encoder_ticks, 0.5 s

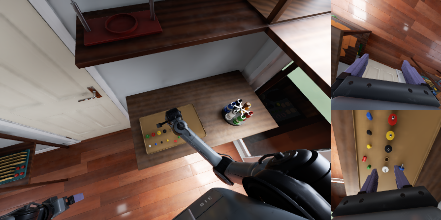R joints -4 3 -14 99 19 -94 81, 400 -197 122, 0 -1 -100, 100 6 0, 46. L joints 11 85 -35 119 -71 -16 119, 301 438 252, 0 0 -100, 0 100 0, 94. Torso joints 772. Base. Head -31 66. Camera 211 -31 943, 35 -22 -91, -52 -85 0
2001,2080,1893,3173,2267,974,2969,46,2172,3011,1651,3407,1236,1863,3400,94,772,0,0,2048,1691,2794

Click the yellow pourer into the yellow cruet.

2083,2028,1803,2994,2202,1064,2915,46,2172,3011,1651,3407,1237,1864,3400,94,772,0,0,2048,1692,2794
